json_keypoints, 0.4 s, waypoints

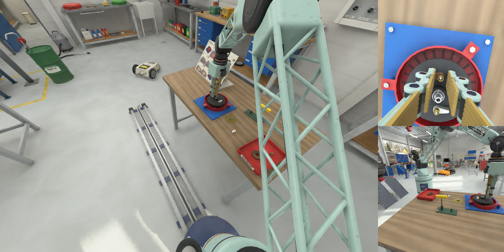R 830 538 84, 0 0 -100, 90 -44 0, 24. Base. Camera 43 252 697, 52 34 -78, 55 -83 0
{"arm": {"points": [830.3, 538.0, 204.2, 810.5, 547.3, 84.2, 849.7, 528.2, 84.2]}, "base": [0.0, 0.0, 0.000]}

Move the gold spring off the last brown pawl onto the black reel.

{"arm": {"points": [829.7, 537.7, 203.5, 821.2, 542.1, 83.5, 839.3, 533.5, 83.6]}, "base": [0.2, 0.6, 0.000]}
